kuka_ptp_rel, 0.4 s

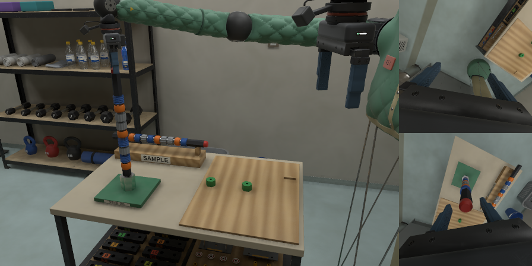R joints 94 15 -77 39 -99 101 8, 1078 -178 1286, 0 0 -100, 27 -96 0, 65. L joints 142 76 -124 123 108 -98 45, 573 445 1343, 0 0 -100, 0 -100 0, 110. Torso joints 812. Base. Camera 861 1014 1503, -6 -93 -37, -100 7 -2

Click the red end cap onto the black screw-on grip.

R: PTP_REL {A1 1.61, A2 -0.21, A3 0.18, A4 -0.42, A5 0.41, A6 1.48, A7 -0.09}
L: PTP_REL {A1 0.07, A2 0.10, A3 0.03, A4 0.11, A5 -0.01, A6 -0.06, A7 0.04}
